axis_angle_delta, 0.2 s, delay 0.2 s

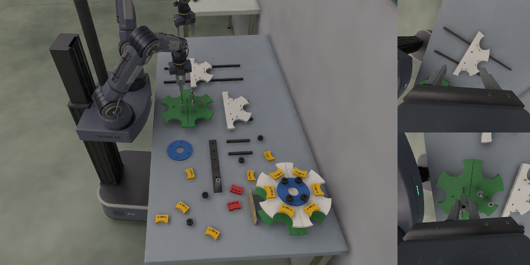R 340 89 1011, 0 0 -100, 96 28 0, 19. L 329 426 1092, 0 0 -100, 84 55 0, 81. Base. Camera 550 -1182 2036, -6 67 -74, 100 8 -1

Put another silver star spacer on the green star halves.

right position: 0.0 0.0 -1.0; gripper: 0.8
left position: 0.0 0.0 0.0
base: 0.0 0.0 0.0
